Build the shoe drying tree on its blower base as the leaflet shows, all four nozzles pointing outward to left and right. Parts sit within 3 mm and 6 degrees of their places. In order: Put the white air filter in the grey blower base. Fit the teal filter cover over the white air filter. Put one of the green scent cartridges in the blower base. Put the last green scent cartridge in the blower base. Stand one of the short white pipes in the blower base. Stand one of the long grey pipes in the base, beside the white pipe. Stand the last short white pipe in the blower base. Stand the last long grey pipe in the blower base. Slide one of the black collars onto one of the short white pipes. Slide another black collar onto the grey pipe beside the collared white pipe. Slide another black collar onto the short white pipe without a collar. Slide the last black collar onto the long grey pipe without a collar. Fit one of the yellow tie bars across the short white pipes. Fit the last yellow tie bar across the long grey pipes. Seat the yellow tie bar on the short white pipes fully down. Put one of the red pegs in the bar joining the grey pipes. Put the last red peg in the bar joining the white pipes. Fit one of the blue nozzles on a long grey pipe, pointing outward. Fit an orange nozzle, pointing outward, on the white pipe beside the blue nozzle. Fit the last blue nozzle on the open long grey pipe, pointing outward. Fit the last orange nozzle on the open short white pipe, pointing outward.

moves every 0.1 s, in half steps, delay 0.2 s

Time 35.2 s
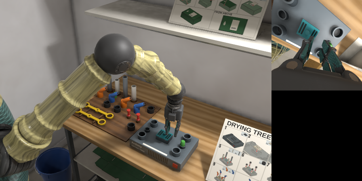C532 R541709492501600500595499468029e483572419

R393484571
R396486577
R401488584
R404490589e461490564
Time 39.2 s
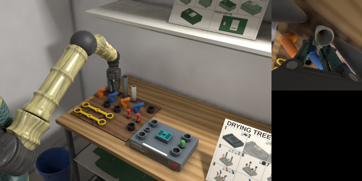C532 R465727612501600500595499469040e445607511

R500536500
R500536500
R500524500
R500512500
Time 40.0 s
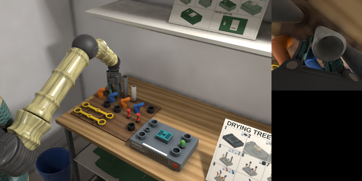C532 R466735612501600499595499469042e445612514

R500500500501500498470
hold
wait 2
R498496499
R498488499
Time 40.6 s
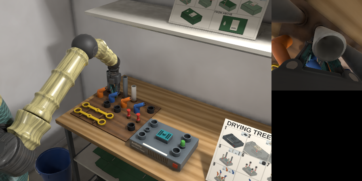C532 R466735612502600500595499469019e445612514

R500472500500500500490
R500450500
R500430500e503466479
R498422496e504460474
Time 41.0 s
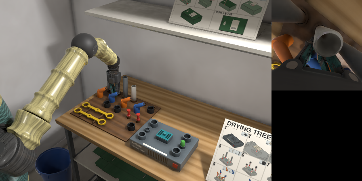C532 R466731612502600500595499469018e444608512

R498422487e498454472
R498426466e496438462
R496432441
R499438409499502502500
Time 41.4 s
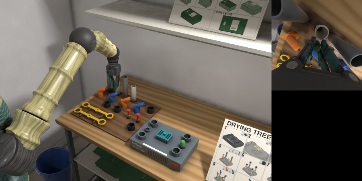C532 R465715610502600500595498469018e444597505

R503448386499502502500
R510458376499502502500
R516468371499502502500
R528478370497504500500
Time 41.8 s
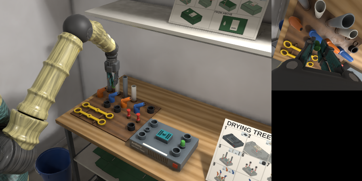C532 R466703589502600501595499468018e445578487

R538486371
R548494375497502500500
R558498378497504500500e536470412
R570504383
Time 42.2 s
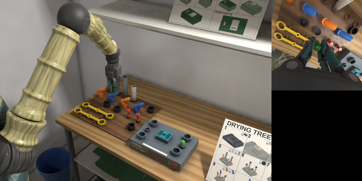C532 R472698562501600501594499466018e449565468

R577510392500502500500
R585514399500502500500
R591518404498504499500
R597526412
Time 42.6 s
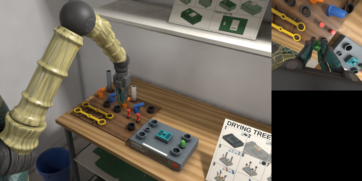C532 R488700537501600501593500464018e459562450

R595532424498502499500
R586540437498502499500
R573542452498502499500e548530481
R550544470
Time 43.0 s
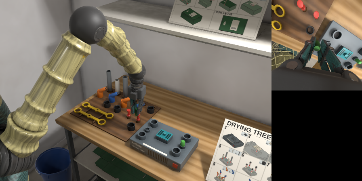C532 R508706519501600500592500462018e470566440

R527544484
R511534494
R501522498
R500510500
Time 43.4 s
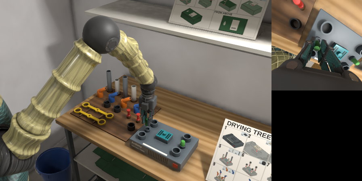C532 R518716513501600500592499461018e476571440

hold
hold
hold
hold
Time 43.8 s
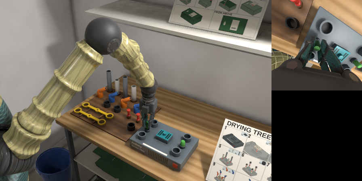C532 R518717513501600500592499461018e477572441

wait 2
R497502500
R496506502
R496508502
R499510502499502502500
R500510500
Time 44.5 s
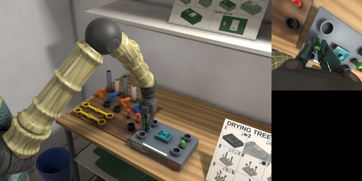C532 R517718513501600500592499461018e477572442

R500510500500500500500
R498510499
R497512500
R499514502
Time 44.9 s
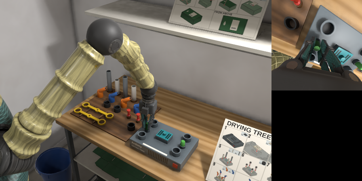C532 R517720513501600500592499461018e478573443

R499510502
R499510502
R499510502
R499510502
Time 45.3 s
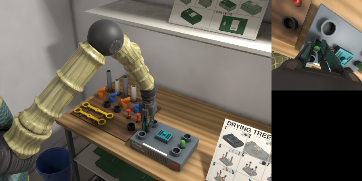C532 R517723513501600499592499461018e478574444

hold
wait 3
R500500500
hold
hold
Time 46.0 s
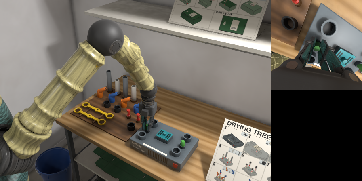C532 R517723513501600500592499461018e478574444

hold
R499500502500500500533
hold
hold
hold
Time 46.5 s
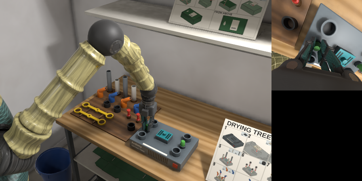C532 R517723513501600499592499461026e478575445

hold
R500494500
R499486502
R496468510
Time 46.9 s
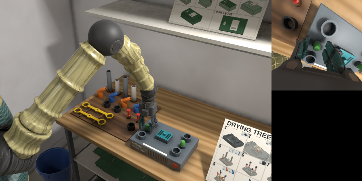C532 R517723513501600499592499461051e478574444

R494452522
R488444548500504500500
R481444576500506500500
R476450601500506500500
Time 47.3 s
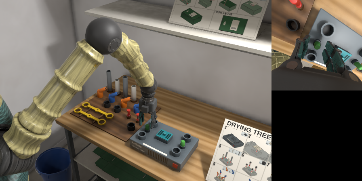C532 R517715516501600500592499460051e475571444

R474458615500506500500
R473466622500506500500
R472472624500506500500
R471478625502508501500e481530576
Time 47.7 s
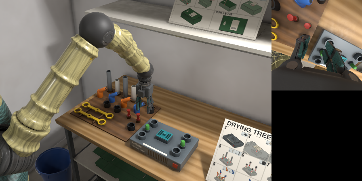C532 R512705539501600499590499456051e468572458

R471482625502508501500e481536576
R475488624501508498500e477542581
R472494627501508498500e473550586
R470500623502506501500e475556584
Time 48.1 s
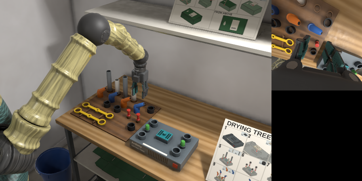C532 R506700566500600499587499451051e463580476

R475504614502506501500e477558578
R480510596501506498500e482558569
R483518581501504498500e486554556
R488526556503502500500
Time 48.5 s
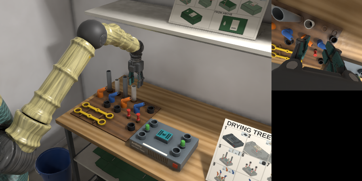C532 R500700592500600499585499447051e458593493

R494528532503502500500
R498526511
R500520503
R500512500
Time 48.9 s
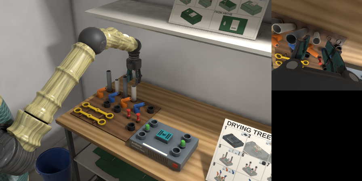C532 R497706602500600499583499445051e457600500

hold
hold
hold
hold
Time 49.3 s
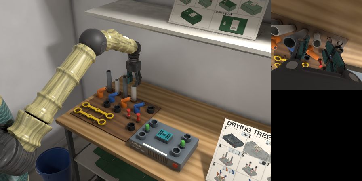C532 R497708602500600500584500445052e457601501

hold
R498512499
R500524497
R500542497498500499500
R500550500
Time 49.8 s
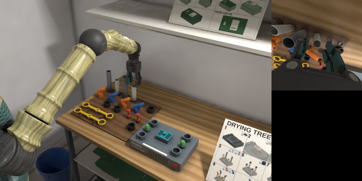C532 R497710602500600500584500445051e457602501

R499544502
R500528500501500498500
R500512497
hold
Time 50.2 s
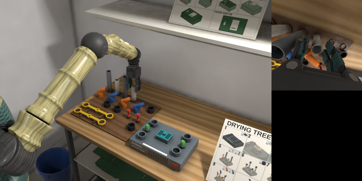C532 R498719602501600499584499445052e458606503

hold
hold
hold
R500498500500500500466
hold
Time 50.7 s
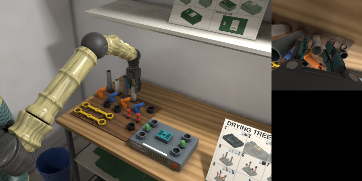C532 R498720602501600500584499445052e458606503

hold
hold
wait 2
R498494499
R498484499
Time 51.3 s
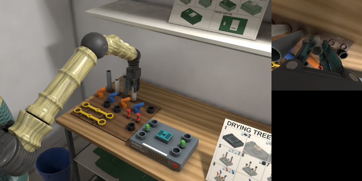C532 R498720602501600500584499445028e458606503

R501466498
R501444496
R506426481
R514416462
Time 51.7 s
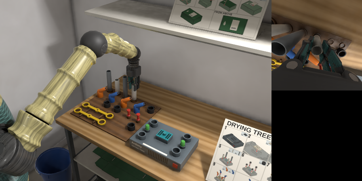C532 R498713602501600500584499445028e457602501

R525416437
R534426415
R541438398
R543450389e526436409
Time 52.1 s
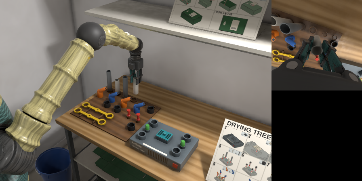C532 R503696589502600500583499445028e458588489

R546460383e527444407
R548470380e525452408
R548478380e523458409
R550484379e523464409
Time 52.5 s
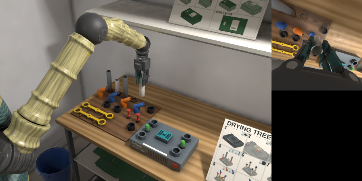C532 R513687564501600500583499445028e463575468

R550490379e522468411
R548494378e522474411
R548496378e519478411
R550500379e519484411
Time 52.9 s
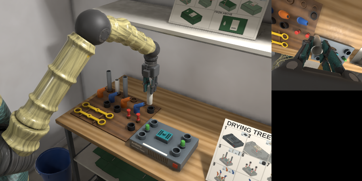C532 R523684538501600500583499445028e468568448

R550504379e519488414
R548508380e518492415
R550510379e518496415
R550514379e517500417
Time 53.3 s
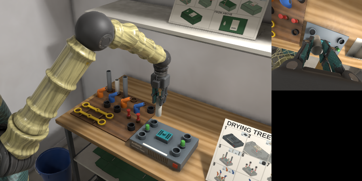C532 R534685511501600500583499445028e473565428

R546516383e514504422
R543522389e515508428
R540524402
R534526418
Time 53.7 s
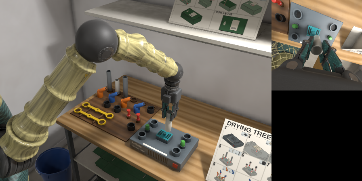C532 R544689486501600500583500445028e477566410

R526526440
R516528461
R507526480
R501524493
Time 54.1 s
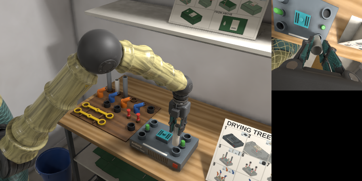C532 R550695472501600500583499445028e480568403

R500516500
R499506502
hold
hold
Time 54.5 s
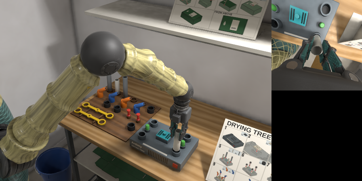C532 R551699471501600499583499445028e481570403

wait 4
R497498500
hold
hold
R499498502
hold
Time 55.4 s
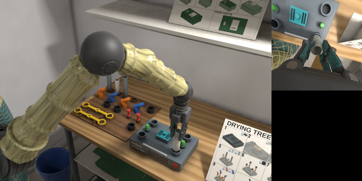C532 R550699471501600499583499445028e481570403

hold
R499500502
R500506500
R502510501
R502510501501500498500
R499510502
R497510500
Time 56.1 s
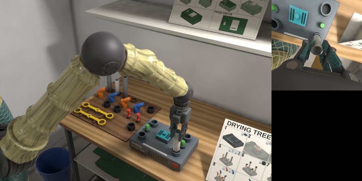C532 R551700471501600500583499445028e482570404

R497510500
R499512502
R500514500
R500516500
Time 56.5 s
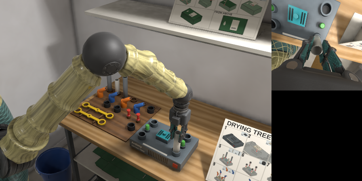C532 R550702471502600500583498445028e482571405

R499518502e511510496
R499518502
R500518503
R500520503
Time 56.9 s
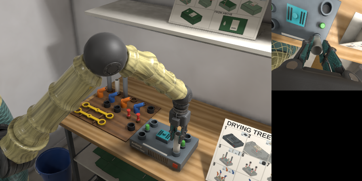C532 R550704471502600499584498445028e483572405

R499520502
R499518502
R499518502
R499518502
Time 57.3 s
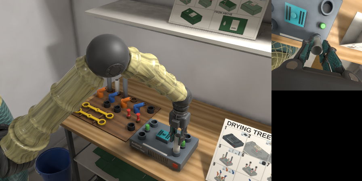C532 R551707471502600500584498445028e484573406

R502500501500500500500
R500500500
hold
hold
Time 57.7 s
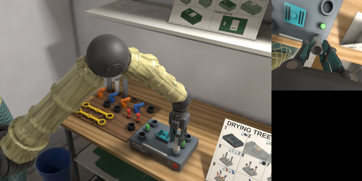C532 R551707471502600500584498445028e484573406

hold
hold
R499500502500500500524
hold
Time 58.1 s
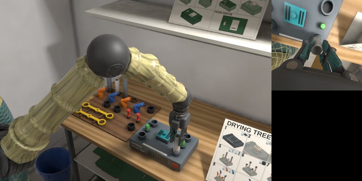C532 R551707471502600500584498445028e484572406

hold
hold
hold
R499490502
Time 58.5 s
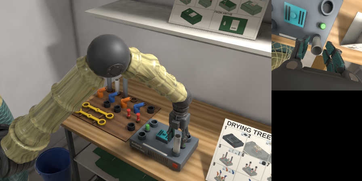C532 R551707471502600500584498445052e484572406

R499480502
R497462503
R495446506
R486440525
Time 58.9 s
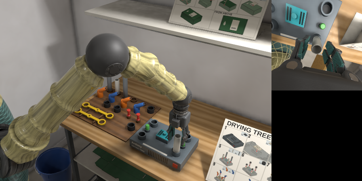C532 R551703471502600500584498445052e482571405

R475442547
R463448576499500502500e478482534
R452458598
R447468610
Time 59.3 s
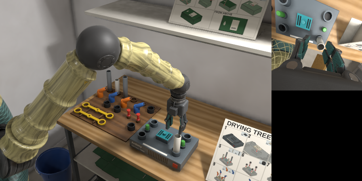C532 R546690481502600500584498445052e477566408

R443476617
R440484620
R442490619502500501500
R443492620e484506579
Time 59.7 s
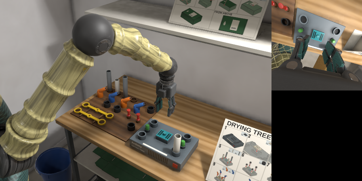C532 R534685506502600499583498445052e471563426

R443496617e484510579
R443500617e480514584
R442502619e479518585
R442504619
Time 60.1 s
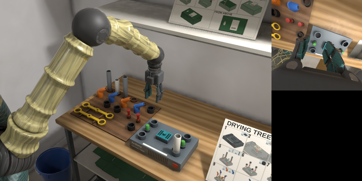C532 R522684532501600499583499445052e467565445

R442506619
R443508617
R443508617
R446510617
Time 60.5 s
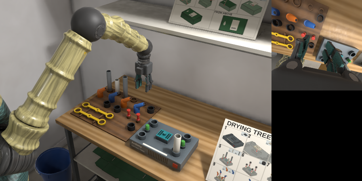C532 R509685558501600499584498445052e461570464

R446512617
R443516617
R444516616
R448516609502500501500
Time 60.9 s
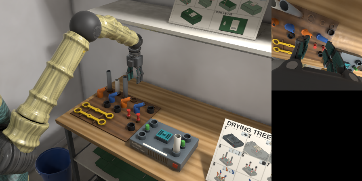C532 R497688584501600499584499445052e454580484

R456518597
R465518580e486554556
R471516564e489546543
R480514544
